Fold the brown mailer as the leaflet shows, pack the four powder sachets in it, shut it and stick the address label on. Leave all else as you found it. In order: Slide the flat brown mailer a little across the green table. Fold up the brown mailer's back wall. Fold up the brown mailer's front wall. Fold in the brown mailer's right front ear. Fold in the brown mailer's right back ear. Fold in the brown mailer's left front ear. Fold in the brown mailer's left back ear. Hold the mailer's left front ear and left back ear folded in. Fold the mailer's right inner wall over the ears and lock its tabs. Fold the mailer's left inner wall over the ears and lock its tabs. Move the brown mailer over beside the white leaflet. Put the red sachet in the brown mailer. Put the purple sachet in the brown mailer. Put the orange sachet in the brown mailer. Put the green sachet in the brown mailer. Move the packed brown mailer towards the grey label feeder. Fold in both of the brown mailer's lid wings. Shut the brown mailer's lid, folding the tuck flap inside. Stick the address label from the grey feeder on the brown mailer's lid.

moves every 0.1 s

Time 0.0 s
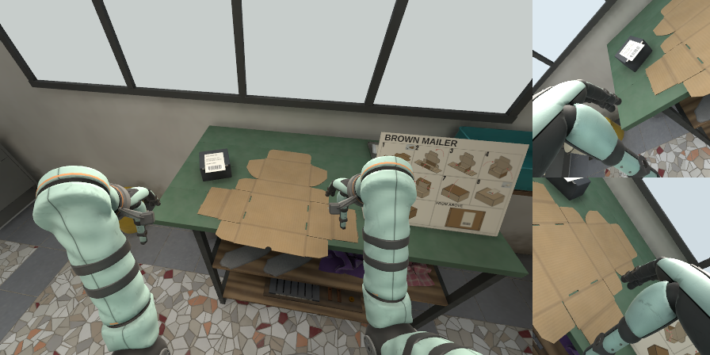C543 R543609337500600500489500599081t513490603i518589604m503590605e556622271 L436602324500600500511500401080t513510603i518411604m503410605e448619263 E494541

R500498499 L500498499
B503502494
B511506480
B522510464
B530514450
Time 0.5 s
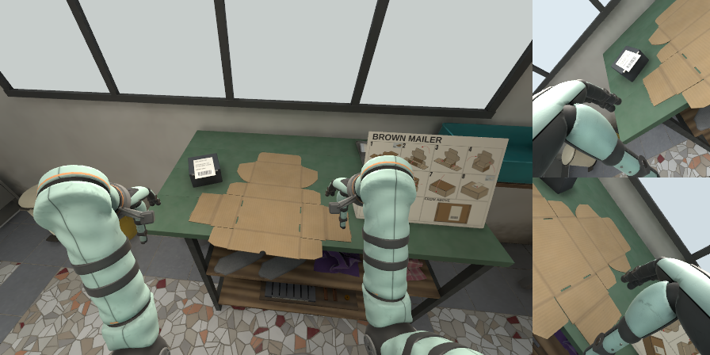C543 R542608338500600501489499599081t513490603i518589604m503590605e555622273 L436602325499600500511500401080t513510603i518411604m503410605e447619264 E494541

B534516442
B535517442
B530515449
B522511462
R504497493 B512506480
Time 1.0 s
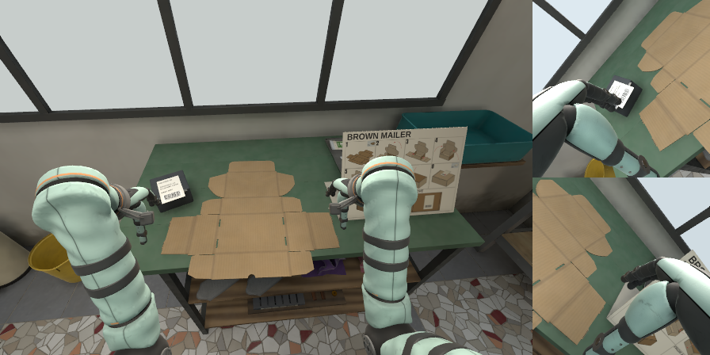C544 R543609336500600500489500599081t513490603i518589604m503590605e558622269 L437603323500600499511499401080t513510603i518411604m503410605e450619260 E494541

hold
hold
L501498497
hold
hold
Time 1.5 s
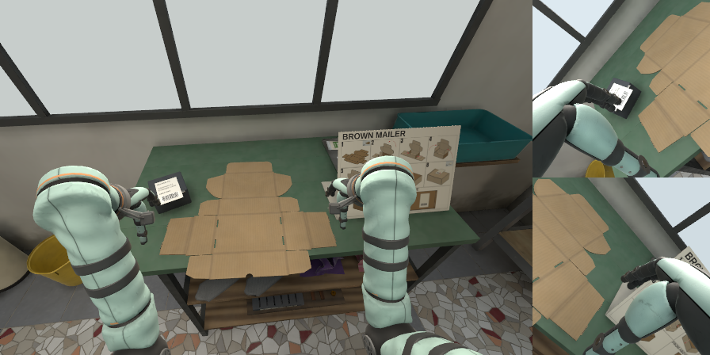C543 R543609337500600500489500599081t513490603i518589604m503590605e556622272 L436602324500600500511500401080t513510603i518411604m503410605e448619264 E494541

hold
hold
hold
hold
hold
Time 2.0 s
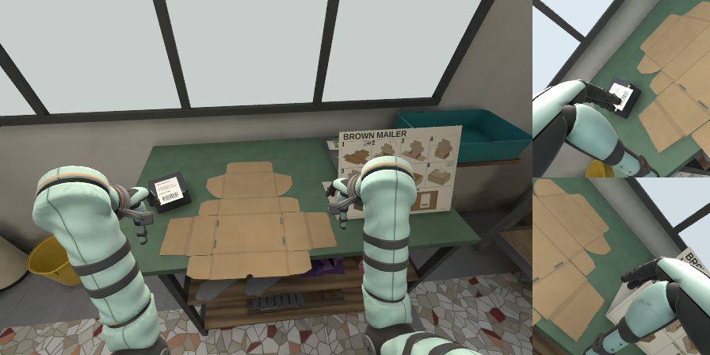C543 R543609337500600500489500599081t513490603i518589604m503590605e556622271 L436602324500600500511500401080t513510603i518411604m503410605e448619264 E494541

R500502500e511502502 L499502500
R500509500e527507505 L499509500e494511501
R500517500e535514508 L500517500e500518502
R500523499e534517507 L501523500e508523502
R500525499e527519504 L501527500499500500500e505525499
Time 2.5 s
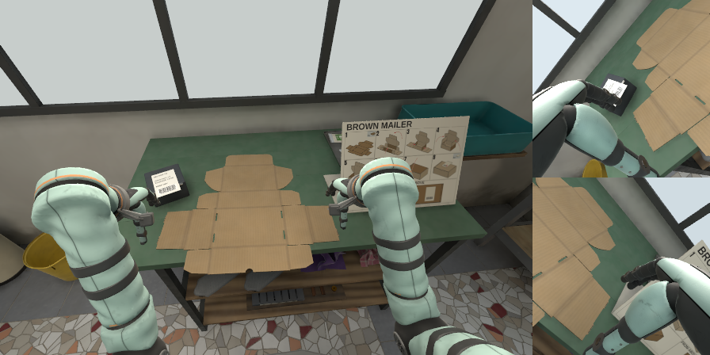C544 R543610335500600500490500599081t513490603i518589604m503590605e570621271 L436603322500600499511499401080t513510603i518411604m503410605e448620261 E494541

R500523499e514520503 L500528500e500525499
R500519499e503522503 L499527500498500500500e500524500
R499516498e497522505 L499524500e503522503
R499510498e493521509 L499517501499500499500e513517509
Re494512508 L500507500e512508508
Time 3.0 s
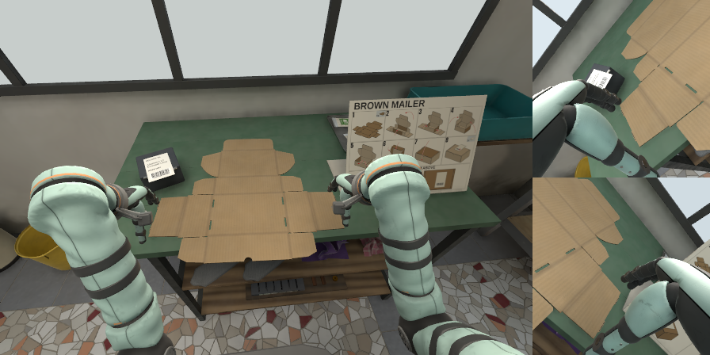C547 R544607330500600500489500599081t513490603i518589604m503590605e573619268 L437605318501600496511496401080t513510603i518411604m503410605e452618257 E494541

hold
hold
hold
hold
hold
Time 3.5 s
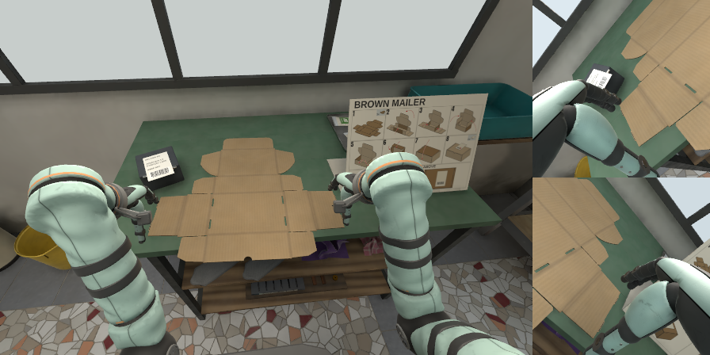C547 R543607330500600500489500599081t513490603i518589604m503590605e572620269 L437604318500600496511496401080t513510603i518411604m503410605e453619258 E494541

Lt515493502i501494498m500497500
Lt540467497i502483491m500486497
Lt550442483i503476485m500473490
Lt532425466i504474480m500473488
Lt500431462m500476484
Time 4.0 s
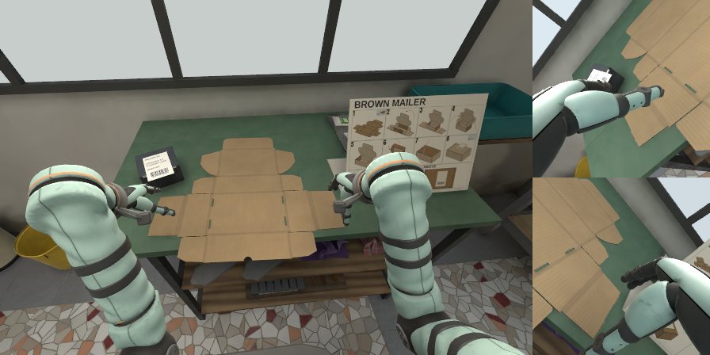C547 R543607330500600500489500599081t513490603i518589604m503590605e572620269 L437604317500600496511496401050t567447582i521385588m503382595e453619258 E494541

Lt484456474i502492491m500487490
Lt482479488i500498498m500494495
Lt491496500i497509509m500505504
Lt495509507i492534522m500537517
Lt491522510i493561524m500576504
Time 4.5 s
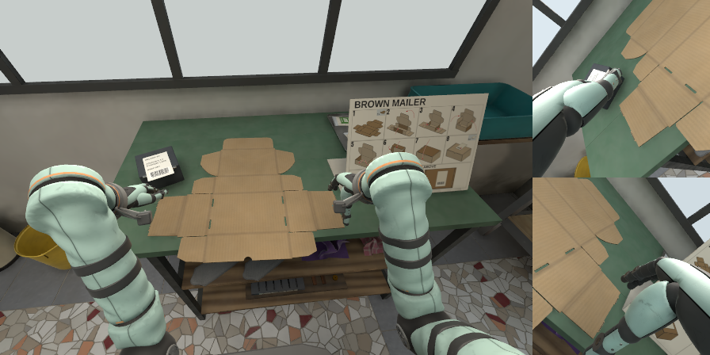C547 R543607330500600500489500599081t513490603i518589604m503590605e572620269 L437604317500600496511496401017t549418567i519391593m503384596e453619258 E494541

Lt481533507i496567512m502579472
Lt473536497i499544502m502551462
Lt480527494
Lt488514495i500507498
Lt494507497i500503499m500501494
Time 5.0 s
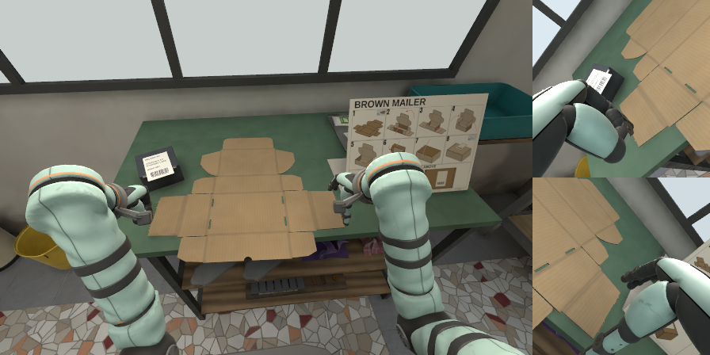C547 R543607330500600500489500599081t513490603i518589604m503590605e572620269 L437604317500600496511496401000t521459569i514455606m505463567e453619258 E494541

hold
Rt515507502i501506498m500503500 Lt498503499i500503499
Rt540533497i502517491m500513497 Li500504499
Rt550558483i503524485m500523493
Rt532575466i504526480m500529487 Li500501500
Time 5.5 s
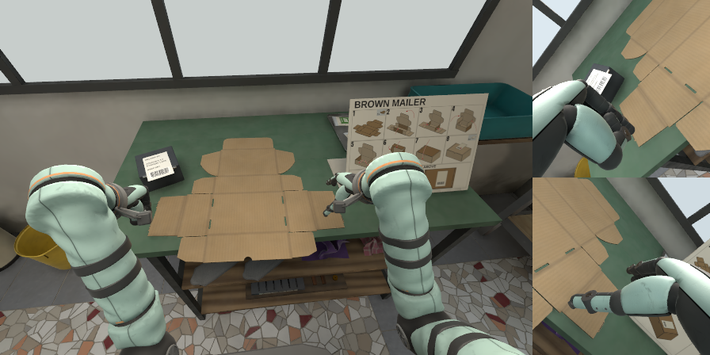C547 R543607330500600500489500599067t560528596i520607594m503607601e572620269 L437604317500600496511496401000t518463568i514460605m505463563e453619258 E494541

Rt498570461m500523487
Ri502508491m500512491
Rt487519489i500502498m500508493
Rt494503500i497492508m500498501
Rt496489508i492467521m500464516
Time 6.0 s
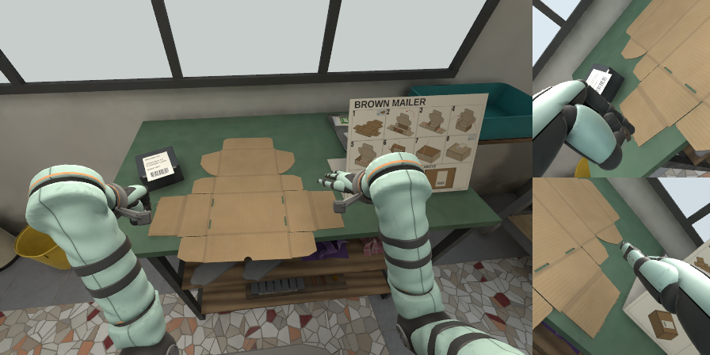C547 R543607330500600500489500599024t551583566i520615588m503624591e572620269 L437604317500600496511496401000t518463568i514460605m505463563e453619258 E494541

Rt489478510i493440523m500424504
Rt479467506i496433512m502420472
Rt473465496i499455502m502449461
Rt480473494m502483472
hold
